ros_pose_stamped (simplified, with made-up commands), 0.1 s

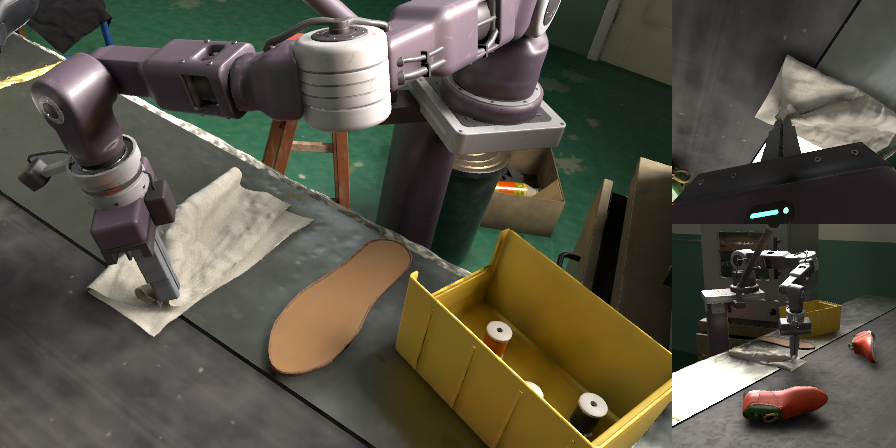R 198 -413 811, 5 27 -96, -99 17 0, 2. Camera 756 -446 1380, -71 29 -64, 29 95 11
pose: {position: {x: 0.1978, y: -0.4129, z: 0.8112}, orientation: {x: -0.639, y: 0.757, z: 0.089, w: 0.108}}
gripper: {position: 0.0024}

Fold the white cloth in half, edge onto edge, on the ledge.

pose: {position: {x: 0.1978, y: -0.4129, z: 0.8082}, orientation: {x: -0.639, y: 0.757, z: 0.088, w: 0.108}}
gripper: {position: 0.0044}
